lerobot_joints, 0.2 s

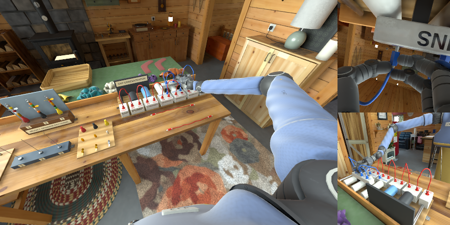R joints 76 48 -106 76 14 -31 -3, 1130 -431 153, 97 -5 -24, 1 99 -14, 2, tips 0 -15 158, 15 15 161, -15 4 159. Torso joints 758. Base. Head -16 46. Camera 121 -16 762, 67 -19 -71, -28 -96 0
{"j1.pos": 75.6, "j2.pos": 47.7, "j3.pos": -106.4, "j4.pos": 75.8, "j5.pos": 14.0, "j6.pos": -31.2, "j7.pos": -3.2, "grip.pos": 1, "thumb_x.pos": 0.0, "thumb_y.pos": -15.1, "thumb_z.pos": 157.8, "index_x.pos": 15.2, "index_y.pos": 14.8, "index_z.pos": 160.9, "middle_x.pos": -15.2, "middle_y.pos": 3.7, "middle_z.pos": 159.2, "t1.pos": 757.7, "forward.pos": 0.0, "left.pos": 0.0, "turn_left.pos": 0.0, "pan.pos": -16.0, "tilt.pos": 45.9}

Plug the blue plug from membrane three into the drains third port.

{"j1.pos": 75.5, "j2.pos": 47.6, "j3.pos": -106.5, "j4.pos": 75.6, "j5.pos": 14.2, "j6.pos": -31.0, "j7.pos": -3.3, "grip.pos": 0, "thumb_x.pos": 0.0, "thumb_y.pos": 5.2, "thumb_z.pos": 144.0, "index_x.pos": 15.2, "index_y.pos": -6.0, "index_z.pos": 148.8, "middle_x.pos": -15.2, "middle_y.pos": -12.4, "middle_z.pos": 148.6, "t1.pos": 757.4, "forward.pos": 0.0, "left.pos": 0.1, "turn_left.pos": 0.0, "pan.pos": -16.0, "tilt.pos": 45.9}
